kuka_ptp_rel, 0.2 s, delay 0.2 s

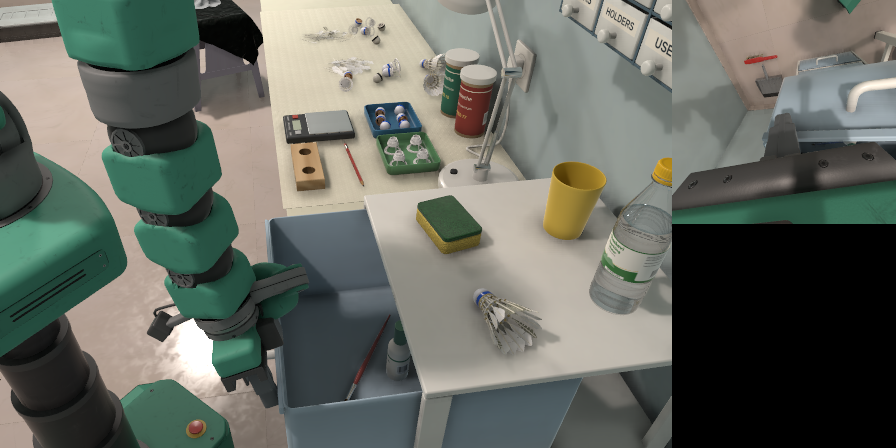R joints 81 13 -2 35 -6 -6 -29, 99 -448 847, 4 -32 -95, 69 69 -20, 0. Torso joints 380. Camera -159 -747 1434, 62 47 -64, 60 -80 -1

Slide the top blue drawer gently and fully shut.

PTP_REL {A1 -1.72, A2 0.57, A3 0.33, A4 -1.21, A5 0.55, A6 0.75, A7 0.61}
